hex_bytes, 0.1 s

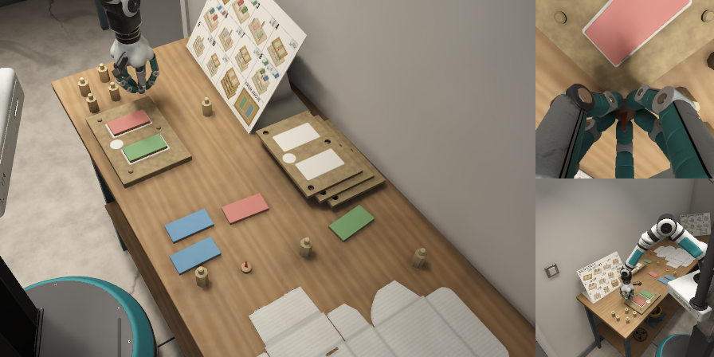R -305 903 1051, 0 100 1, -46 -1 89, 19, tips 0 -17 146, 16 -5 147, 10 14 147, -11 14 147, -17 -6 147. Base. Camera 984, 3 77 64, 100 -4 0

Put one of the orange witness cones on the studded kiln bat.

8DF6E57E27FE8068AAF9D800800800800800800800800800800800800800800800800800800
